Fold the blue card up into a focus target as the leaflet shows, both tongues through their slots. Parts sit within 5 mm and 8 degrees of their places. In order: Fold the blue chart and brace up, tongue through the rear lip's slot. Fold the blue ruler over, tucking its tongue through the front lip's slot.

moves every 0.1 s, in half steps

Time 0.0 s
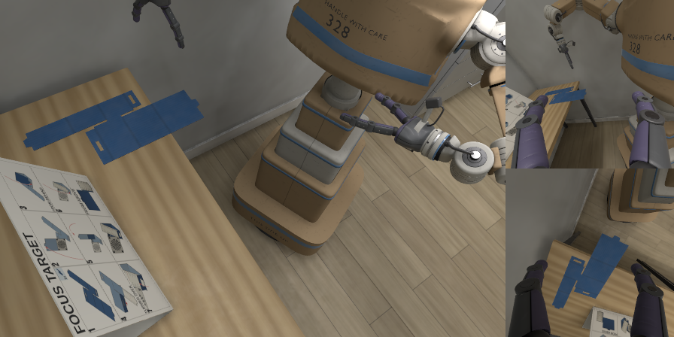C560 R455685449500600500583500445126t500426646i500574647e477600498 L575665380430522568571527565126t500575646i500426647e671675350

R501498502 L501498502
B502501499
B506503496
B512505491
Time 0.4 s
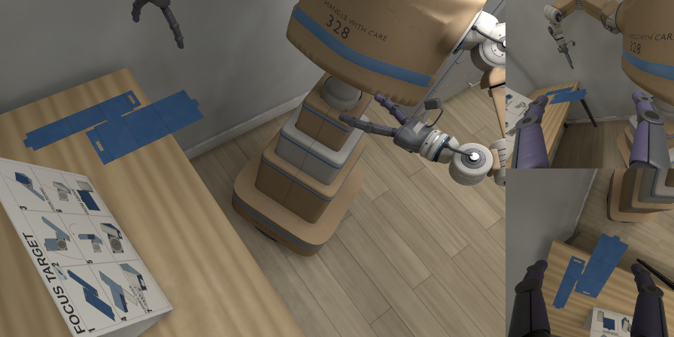C560 R454685449500600500583500444126t500426646i500574647e477601498 L574664379430522568572527564126t500575646i500426647e670675349

R503496498 L503498498 B518507487
B523510483
B528512479
B533514476
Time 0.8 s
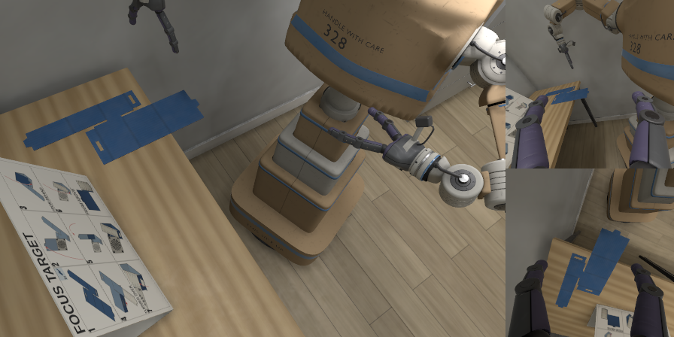C560 R452685445500600500580500439126t500426646i500574647e477600493 L567665368434522572575527560126t500575646i500426647e663674335

B537516473
B541517470
B543517469
B546519467
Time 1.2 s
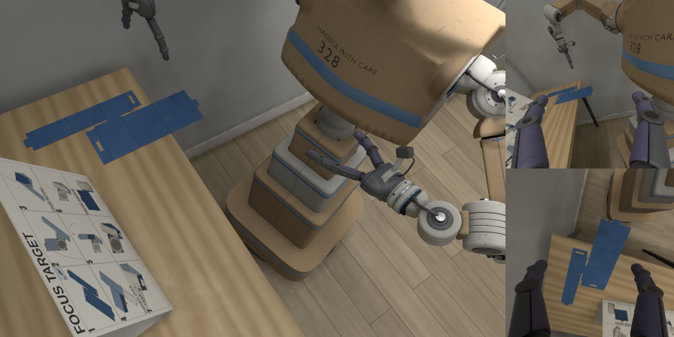C560 R447685439500600500574500432126t500426646i500574647e477600485 L555664352441522578580527553126t500575646i500426647e648674311

R501498502 B547519466
B547519466
B546519467
B545519467
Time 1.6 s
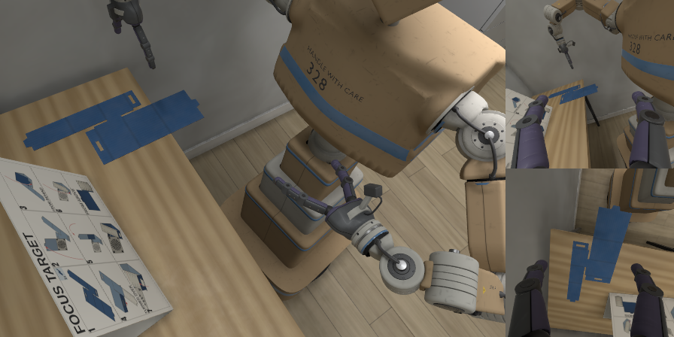C560 R441685433500600500566500425126t500426646i500574647e475600476 L540665335450522584585527544126t500575646i500426647e628674285

B543517469
B540516471
B535515474
B532514477
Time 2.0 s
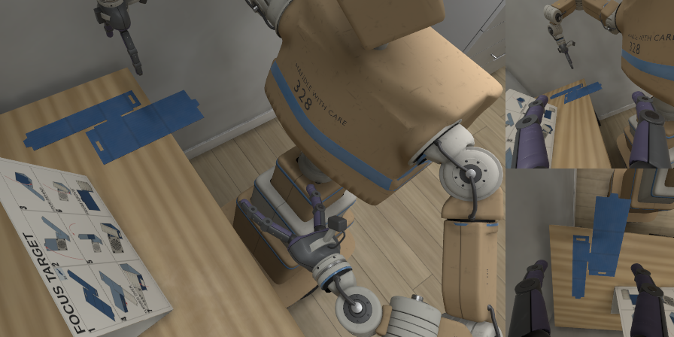C560 R436685428500600500560500420126t500426646i500574647e474600468 L525665323457522588589527537126t500575646i500426647e608674264

B527511481
B523509484
B516507488
B510505492
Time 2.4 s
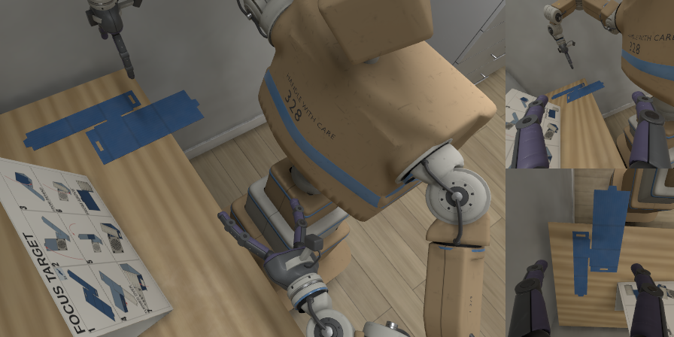C560 R433685426500600500556500417126t500426646i500574647e472600464 L518665317461522589590527533126t500575646i500426647e596674253

B504502496
hold
hold
hold
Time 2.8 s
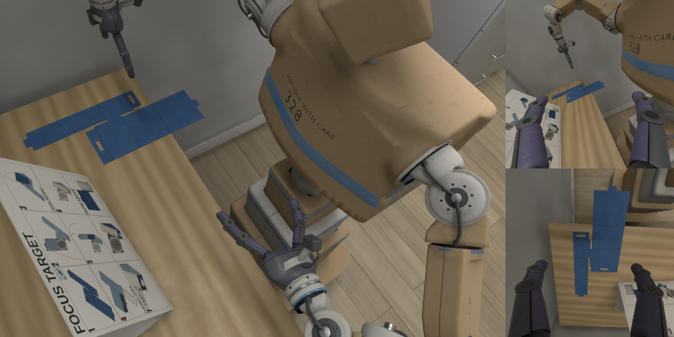C560 R433685427500600500556500417126t500426646i500574647e472600463 L517664317461522590590527533126t500575646i500426647e595675252

hold
hold
hold
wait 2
R500496507498504501500
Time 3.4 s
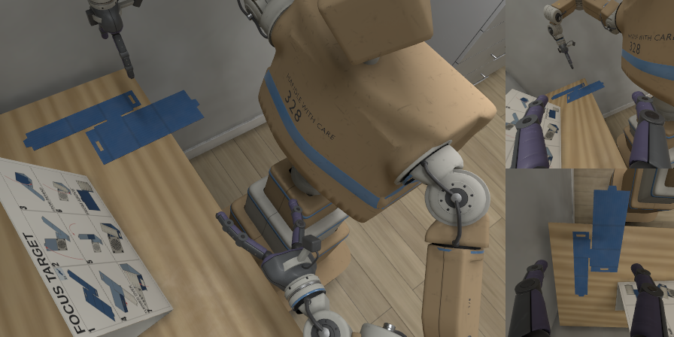C560 R433685426500600500556500417126t500426646i500574647e472600463 L517664316461522590590527533126t500575646i500426647e595674252

R497494518498514501500
R496494531497524502500e510502520
R495494541493532504500e518502531
R497496552492542505500e522508543
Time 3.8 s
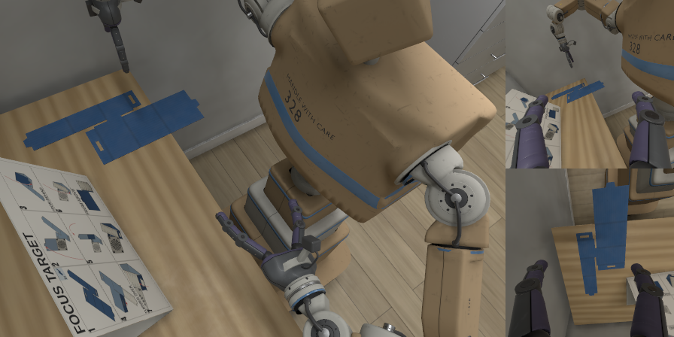C560 R431685432498600497541498409126t500426646i500574647e475601469 L517665316461522590590527533126t500575646i500426647e595674252

R499500558490550504500e524516549
R504508562488558500500e527524554
R509516558485560498500e528532556
R513528551481564493500e527542558
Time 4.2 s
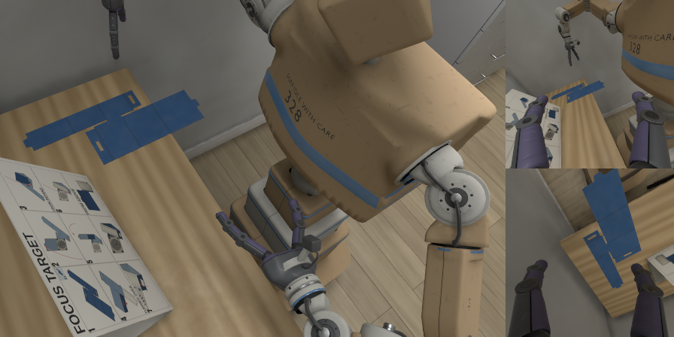C560 R431687445495599488501488401126t500426646i500574647e481607482 L517665316461522590591527533126t500575646i500426647e595675252

R517538539479566490500e524550556
R522548524477564486500e519562552
R524556504477560482500e511570543
R525562484476558477500e503574534
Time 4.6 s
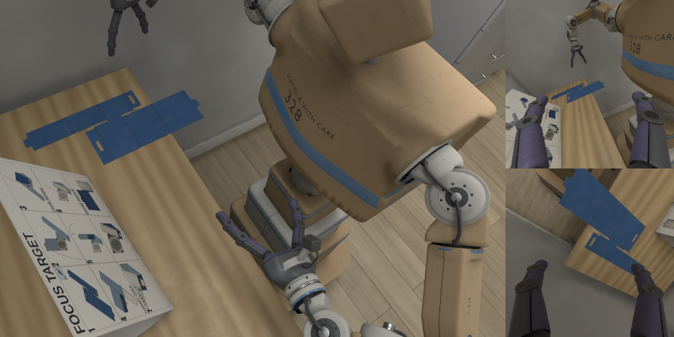C560 R434696450496597475459475412126t500426646i500574647e486620493 L517665317461522590591527533126t500575646i500426647e595675252

R527560464480552475500e493576523
R529558444480546472500e484578512
R526550432483538473500e475576502
R525542423485534472500e469570491
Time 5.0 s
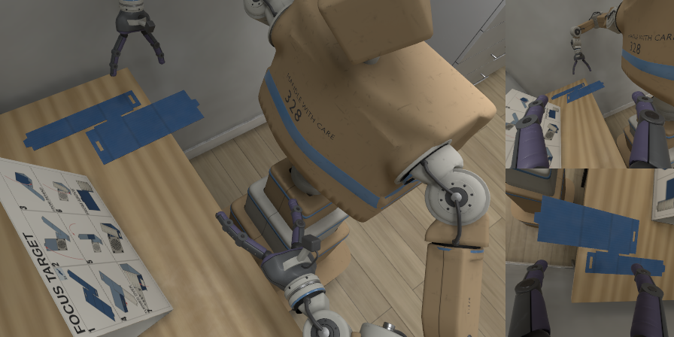C560 R440711438503591458422476442126t500426646i500574647e483637497 L517664317461522590591527533126t500575646i500426647e595674252

R522532422490526473500e461554480
R522524422495522477500
R518516424497518481500
R517510433499516484500e462530470
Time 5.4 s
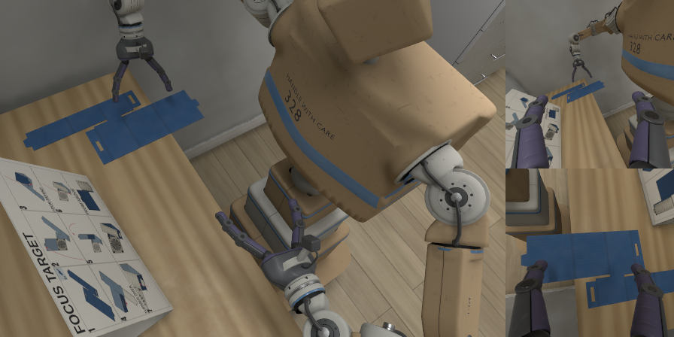C560 R444717423511588453411488456126t500426646i500574647e475647491 L517665317461522590590527533126t500575646i500426647e595674252

R515506445501512487500e466512469 Le499496498
R512500455502510489500e468502473
R510498463505508492500e471502473
R508498471504506495500e479502478
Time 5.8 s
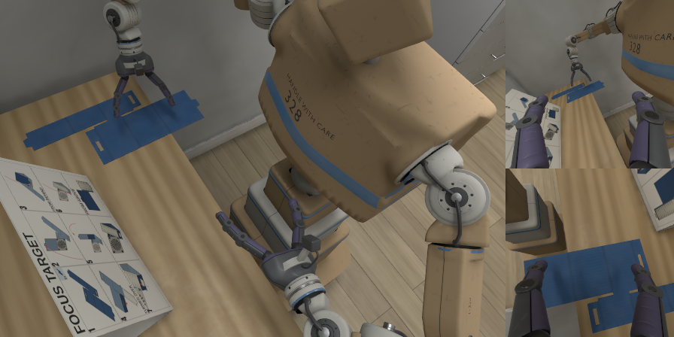C560 R447718411515587454406498465126t500426646i500574647e469648485 L517665317461522590590527533126t500575646i500426647e595674252

R507498481502504496500e483498485
R504496491e494498490
hold
hold
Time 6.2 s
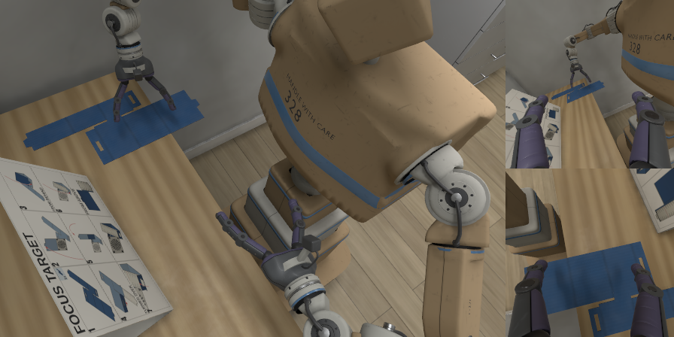C560 R447718408516588454406500467126t500426646i500574647e467648484 L517664317461522590590527533126t500575646i500426647e595674252

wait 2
R504496500
R504494500
hold
R503496501
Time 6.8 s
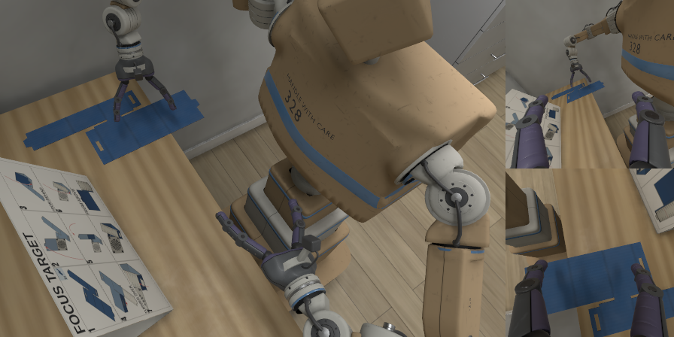C560 R447718408516587454406500467126t500426646i500574647e467648484 L517665317461522590590527533126t500575646i500426647e595674252

hold
hold
R494500509503500501500t500512500i500488500 L503506512496504517500t500488500i500512500
R484504515 L504514526494508535500
R474508523503500501500t500510499i500490499 L505522537492510550500t500490499i500511499
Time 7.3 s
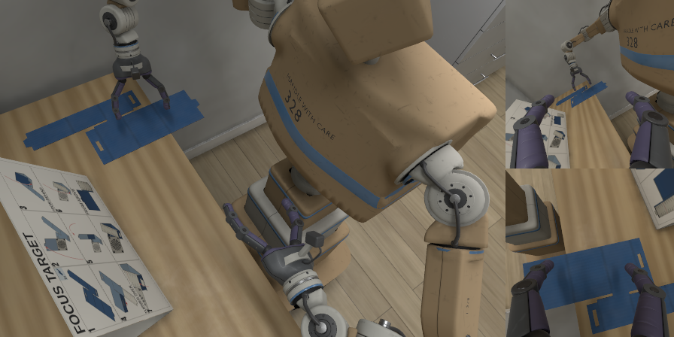C560 R445719410516588455406500467109t500437646i500562647e467648483 L517667320461518590586544528110t500563646i500437647e596676253

R470512528504500502500t500507499i500490499 L505526542488510560500t500493499i500510499
R467512530504500502500t500506500i500489500 L507528545486510563500t500494500i500512500
R466510529506500501500t500506500i500488500 L507530545486508563500t500494500i500511500
R466510529507500503500t500506500i500490500 L504532544487506565500t500494500i500506500
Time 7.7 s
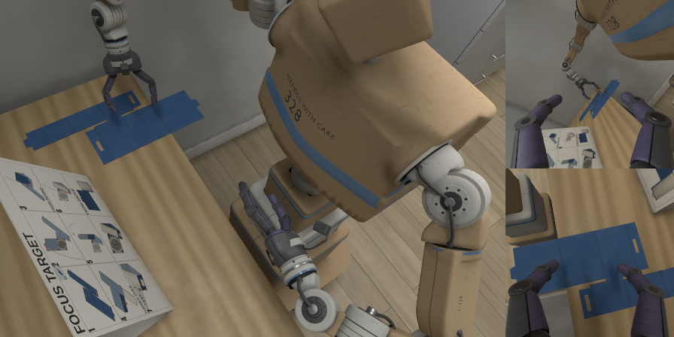C560 R438722416516589458406501466091t500444646i500551647e466649482 L518673329461510592562577518091t500556646i500449646e598685257

R468510528t500507500i500495500 L505532542487502565500t500493500i500503500
R467512530504500502500t500508500i500496500 L507532541484500565500t500501500i500507500
R469512529504500502500t500499500i500495500 L506534539481498564500t500491501i500521499
R466510529505502504500t500508500i500480498 L506536539481496567500t500497500i500499500
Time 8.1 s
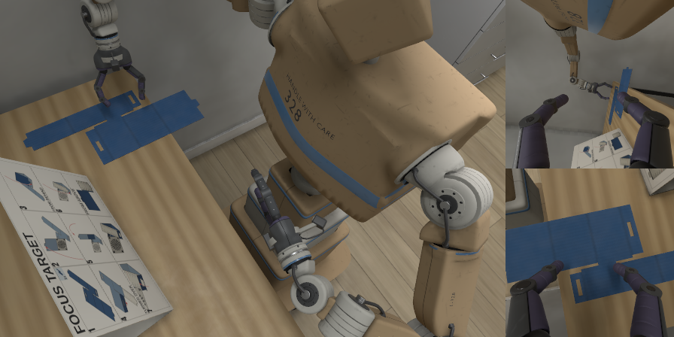C560 R429725424514591460406500466076t500450646i500543647e464650479 L518681339459501591512599505069t500548647i500463646e601692263

R466510529507500503500t500503500i500500501 L506536539480494565500
R466510529506500501500t500504500i500505500 L506536536479492563500
R469510526504500502500 L506534532479492561500
R476508522504500502500e489494479 L504528526481494548500
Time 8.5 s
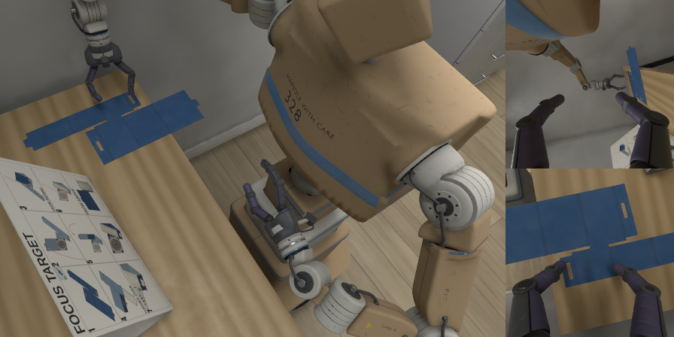C560 R421728430513592463406500466072t500455646i500543647e461650475 L519689347455494589467594490080t500549646i500452646e605699269

R484504515504500502500e489490483 L505520518486494535500
R493500507 L504508507492496517500
L504502502
L503498501500500500500
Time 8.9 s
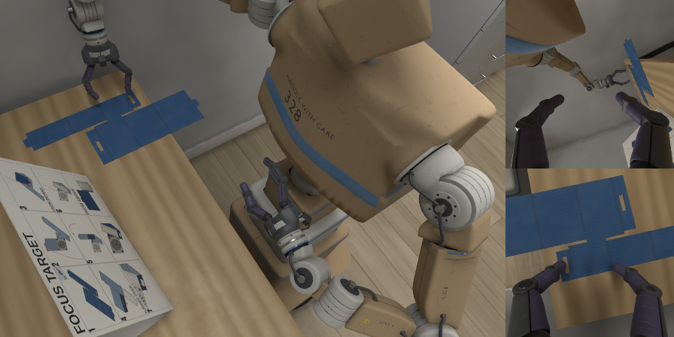C560 R420729431513593464406500466073t500455646i500544646e460649473 L519691349454494588458589484080t500549646i500452646e606701271

R503496501
hold
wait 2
R503496498 L503496498
R505496497 L505494497
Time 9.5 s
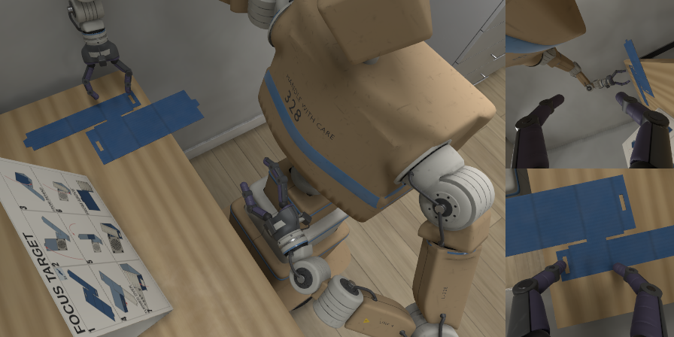C560 R419729432513593464406500467073t500455646i500544646e460649473 L519691349454494588458589484080t500549646i500452646e606701271

hold
hold
hold
R503520501 L504508510494498516500t500489500i500512500
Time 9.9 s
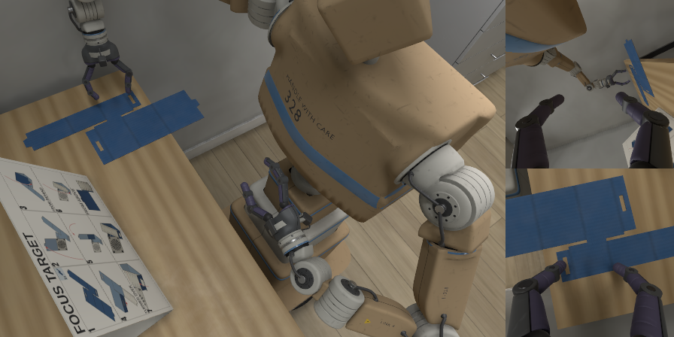C560 R420729431513593464406500466073t500455646i500544646e460649473 L519690348454494588458589484080t500549646i500452646e606701271

R503542501 L503518517487494532500
R504542500 L504528521480490543500i500512500
R503534498 L504536526474488552500t500489500i500512500
R511516491 L505536527471488556500t500489500i500512500
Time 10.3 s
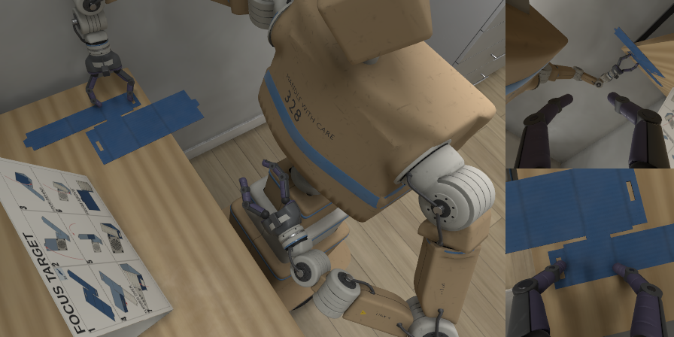C560 R420738431512593464406500467072t500455646i500543646e459653472 L519697354450491586432565467049t500533646i500468647e608704275

R522506479 L505538527470486557500t500488500i500512500
R537504458 L503540524467486556500t500498500i500502500
R550504440i500499502 L502538522465486553500t500491498i500512497
R556504431 L501538521463486554500t500495500i500505500
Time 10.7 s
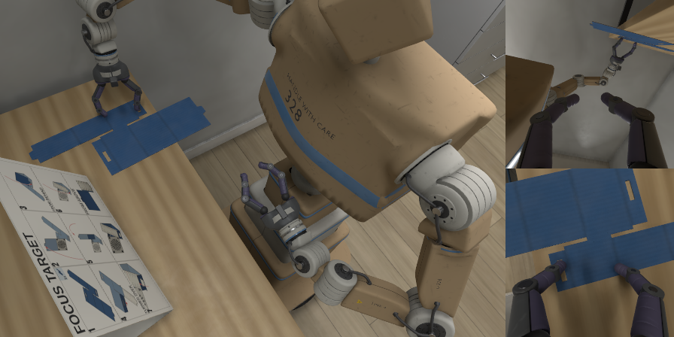C560 R426738423511593464406499467074t500455646i500546646e461653475 L519705359446490584418528450033t500526646i500476646e610707280

R559504432t500499500 L503538519464486551500
R560506431502498496500i500496502 L505538518462488552500t500493498i500509497
R556506436 L503536517461488551500t500484494i500524490
R546506450t500502500i500494501 L502538515461488551500t500501501i500498501
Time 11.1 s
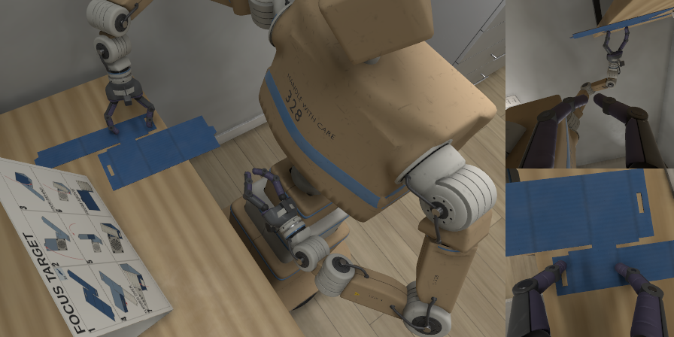C560 R437738407511593465406498467075t500456646i500547647e460655473 L519715363441492580423474441001t500511642i500494641e612709284

R535506466t500506500i500489500 L502540515460488549500t500507503
R522498482t500507500i500487500 L502540515457490548500
R512486490500498496500t500505500i500489500e496492493 L502542515457490548500
R506468475495496492500t500495500i500502500e489486483 L501540513457490548500
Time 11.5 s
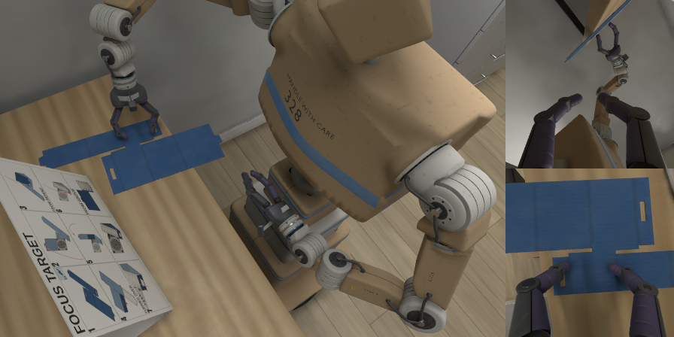C560 R441736403513592464406500466059t500462646i500537646e459655472 L519725366438494578445433451023t500521646i500481646e612710287

R502452451489494486500t500493500i500507500 L503542512456492547500
R503458418481488477500 L504542510456492547500i500499500
R502470387474484469500 L504544510454492548500
R503486373471484466500 L503544508453494546500
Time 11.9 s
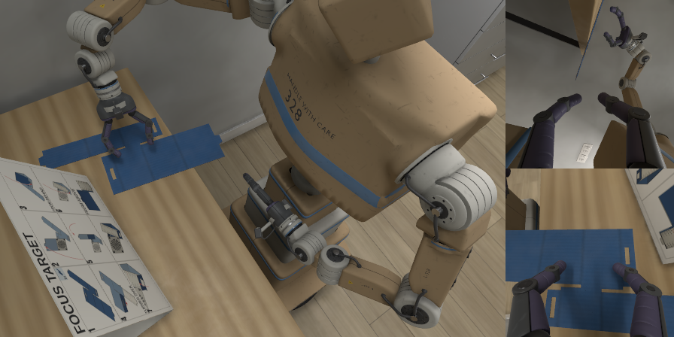C560 R441728383534582453411512456072t500455646i500544646e454655459 L519735369435497576476406476024t500521646i500480647e610711289

R504496375471484466500 L503542508455496545500
R505502395476486473500 L502532506463496535500
R503500422481492481500 L502522503474498523500
R500498460489498490500 L504510502487500513500
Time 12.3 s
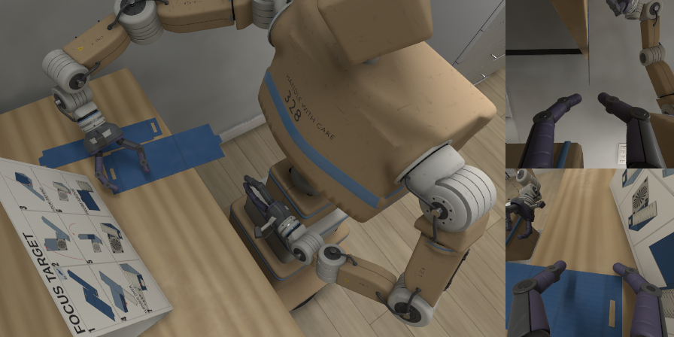C560 R442729363553565445419520446072t500455646i500544646e451659429 L519742370434500575499400499025t500521646i500480647e608712290

R500496488496500498500
hold
hold
R503498501
hold
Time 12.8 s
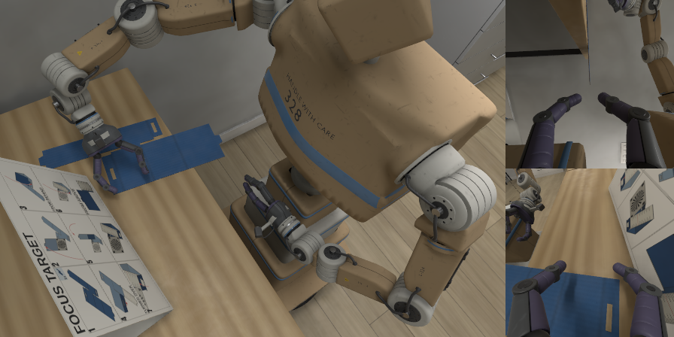C560 R442729362553564445419520446073t500455646i500544646e451659426 L519742370434500575500400500025t500521646i500480647e608712290

B500496500
B501483500
B503468501
B504459501
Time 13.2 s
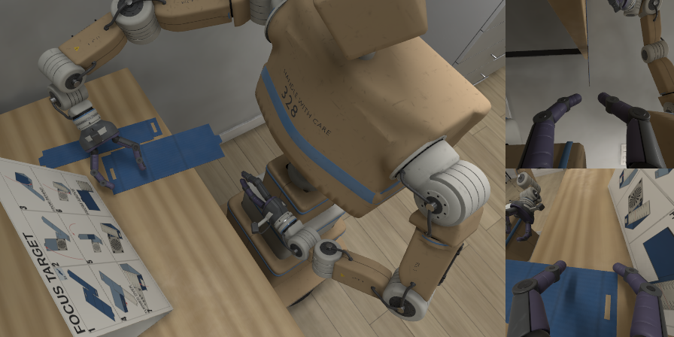C560 R438728367553565445419520446073t500455646i500544646e446659431 L515741374434499575501400500025t500521646i500480647e604712296

B503460501
B502468501
B501483500
hold
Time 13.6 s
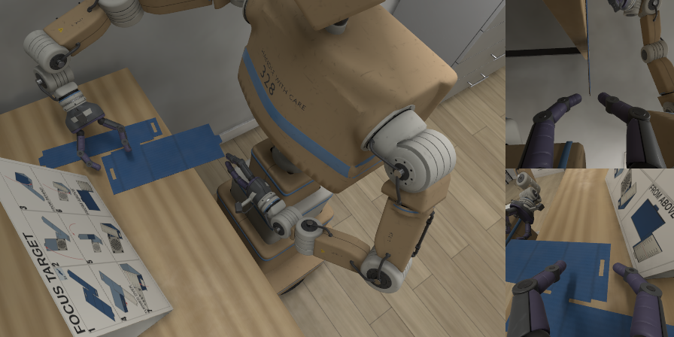C560 R428729379553564445419520445073t500455646i500544646e438659442 L506742386434500575500400500025t500521646i500480647e596712306

hold
hold
hold
hold
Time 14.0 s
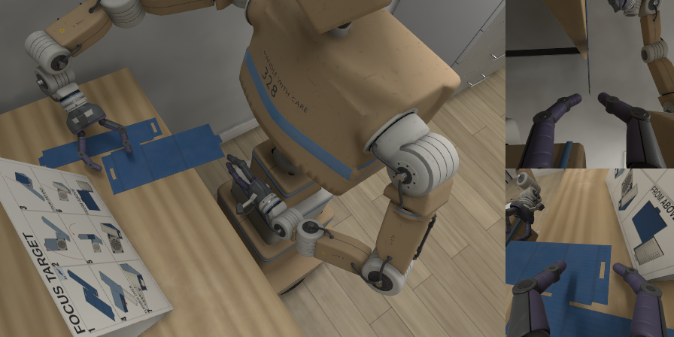C560 R429729378553565445419520445073t500455646i500544646e438659442 L507742385434500575500400500025t500521646i500480647e596712306

hold
hold
R528512499498498511500
R547526499494496520500
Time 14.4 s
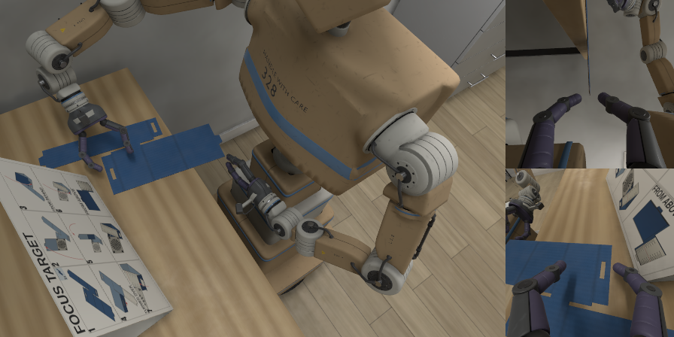C560 R431730377551566445418517445073t500455646i500544646e438661446 L507742385434500575500400500025t500521646i500480647e596712306

R542528502492496524500
R535528499493496519500
R522524498495498510500
R511522498
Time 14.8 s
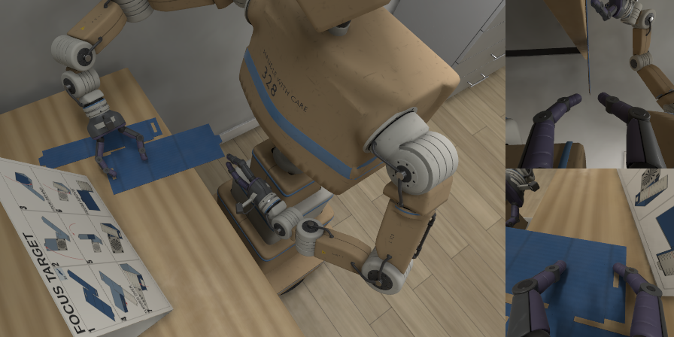C560 R438737377544569443419504442073t500455646i500544646e440668457 L507742386434500575500400500025t500521646i500480647e596712306

R511512495500496500500
R518504491502490499500
R529504486502486499500
R533504484502484499500
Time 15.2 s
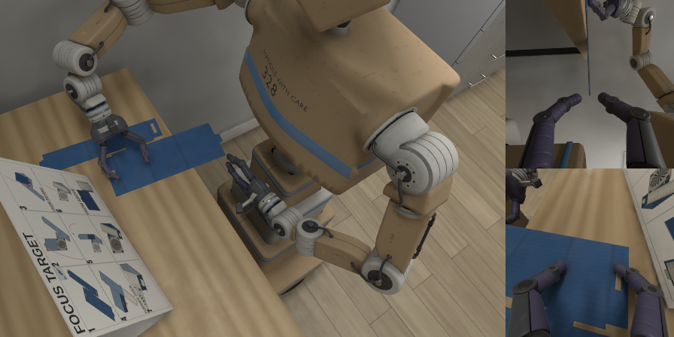C560 R440738376546569444421503438073t500455646i500545646e440669455 L507742386434500575500400500025t500521646i500480647e596712306

R529502486503486498500i500499501
R526502488503488498500
R518502495i500498502
hold
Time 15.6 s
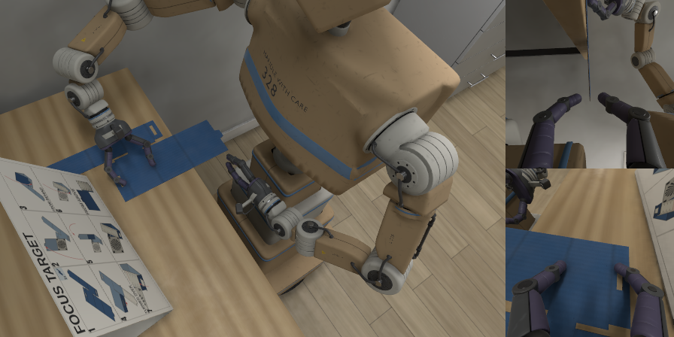C560 R444738373550569448427502432074t500455646i500546646e440669451 L506742385434500575500400500025t500521646i500480647e596712306

hold
Ri500497501
R507502500503498498500t500505500i500495500 L498498504t500495500i500505500
R506496501 L478498518
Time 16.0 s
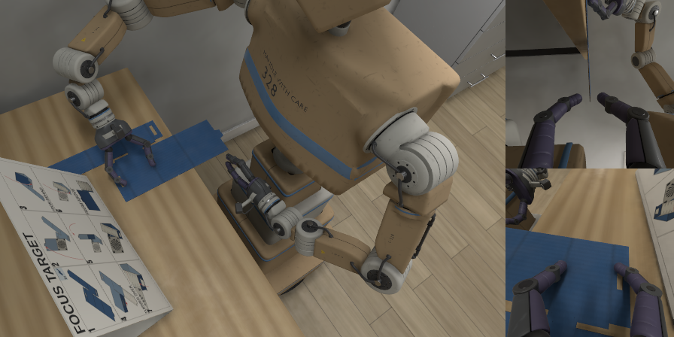C560 R444738373550569448427502432073t500456646i500546647e440668451 L506742386434500575500400500023t500520646i500481647e595712307

R504488500t500505500 L459498533500498500500t500495500i500505500
R501478502502500496500t500503500i500495500 L458498538t500495500i500505500
R499472503502504496500i500495500 L468498535t500495500i500505500
R492474505501506494500t500505499i500492499 L482498521t500495500i500505500
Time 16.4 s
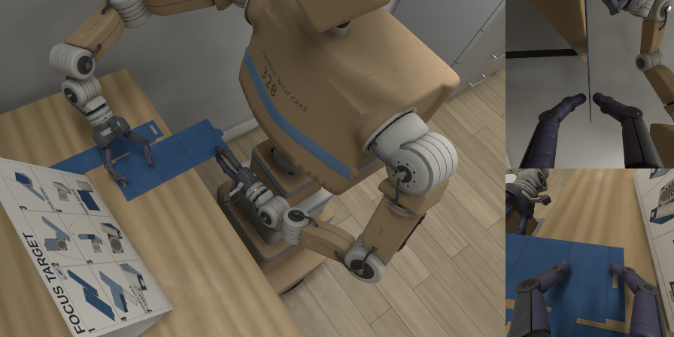C560 R444734374551569449426505433061t500462646i500539647e440667451 L497742394433500574500400500008t500512646i500488647e588715313

R484480508503506493500t500501500i500498500 L497498507t500495500i500505500
R479484508503506493500t500499500 Lt500495500i500505500
R479488508503506493500 Lt500495500i500505500
R479492511503508493500 Lt500499499i500502499
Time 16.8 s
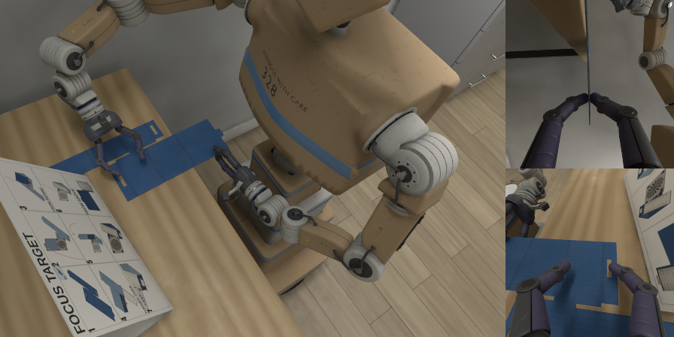C560 R439732375552567448424510436059t500462646i500537647e439664449 L497742394433500574500400500000t500507647i500492647e587715314

R478494509503508493500 Lt500490494i500516491
R477496508503506493500 Lt500480488i500530481
R477496508503506493500 Lt500474483i500537474
R477498508503506493500e501486464 L503502501498500504500i500536475e491498494
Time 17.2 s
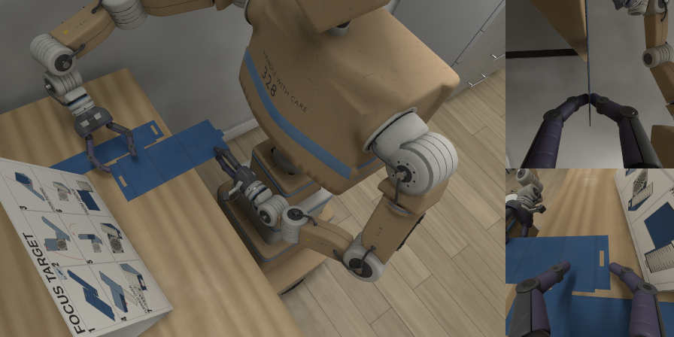C560 R433731377553565446421516441059t500462646i500538647e439662444 L497742394433500574500400500000t500505645i500494645e587715314

R477500508503506493500e503490463 L503506501495500508500t500475484i500535475e484496494
R484506505502506496500e505498466 L504508500493500511500
R493512504501506497500e507510477 L506510501491500515500
R503512505 L506510501491500513500e487498499
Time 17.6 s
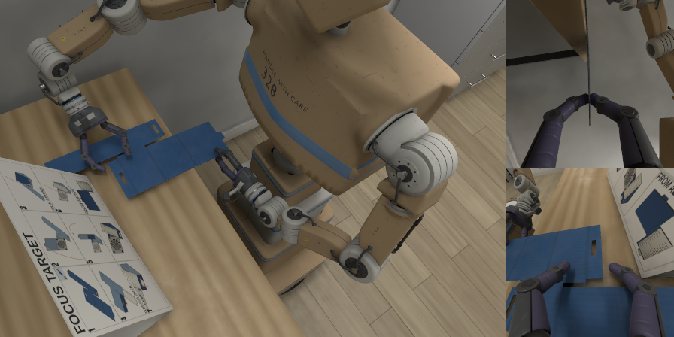C560 R429734379553564444419519445059t500462646i500538647e439662438 L497744394433498574509401506000t500505645i500494645e585715313

R507508503 L503506501494500509500e484498494
L503502501
R506500501
hold
hold
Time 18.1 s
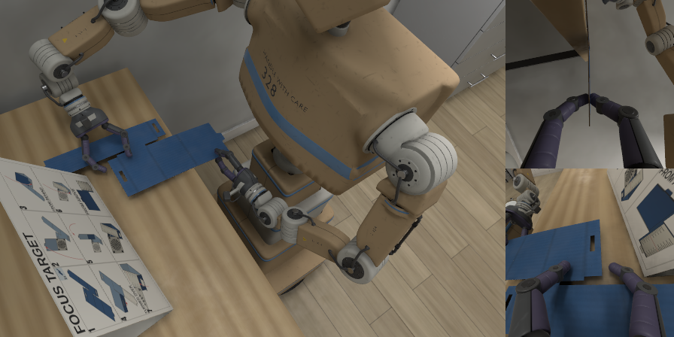C560 R429735379553564444419519445059t500462646i500538647e440663438 L498745394433498574512401508000t500505645i500494645e583715312

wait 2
R507496500
hold
R506496501
R506496501
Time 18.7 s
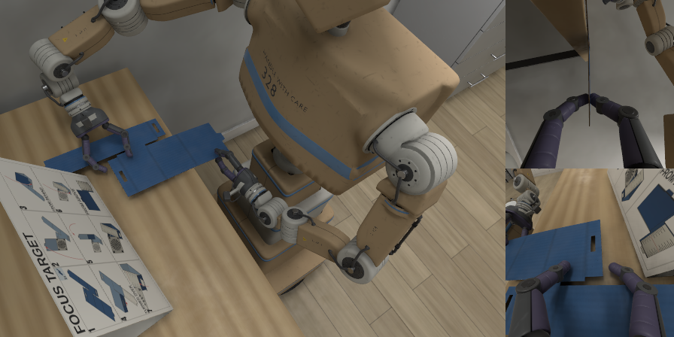C560 R430735379553564444419519445059t500462646i500538647e440663439 L498745394433498574512401508000t500505645i500494645e583715312

hold
hold
R517498508500498500500
R526500514497494502500
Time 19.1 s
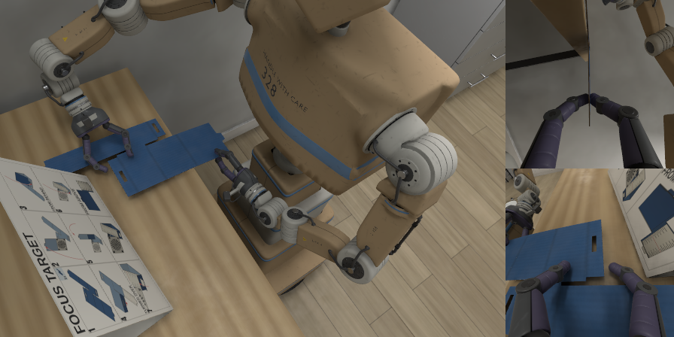C560 R430735379553564445419519445059t500462646i500538647e439663441 L498745394433498574512401508000t500505645i500494645e583715312

R521500515488490510500e496508550 L503492501504500495500
R514504510481486515500e499504539 L503488501506500491500e496496490
R507504507478482514500 L503486501508500490500e494496487
R506506506479478511500 L504488500508500490500e495498489
